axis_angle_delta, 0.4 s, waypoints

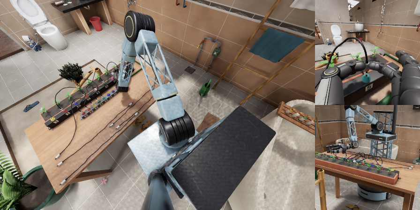R 857 -33 119, 94 -32 -13, -33 -95 -2, 5, tips 0 -17 158, 30 88 179, 0 12 161, -30 89 178. Base. Camera -8 163 829, 39 -30 -87, -61 -79 0

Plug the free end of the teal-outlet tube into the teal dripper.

position: -0.1 0.0 -1.1; rotation: 0.07 -1.00 0.00 1.8; gripper: 0.0; thumb: 0.0 1.1 -0.6; index: 0.0 0.5 -0.2; middle: 0.0 -2.0 -1.3; ring: 0.0 0.4 -0.2
base: 0.0 0.0 0.0
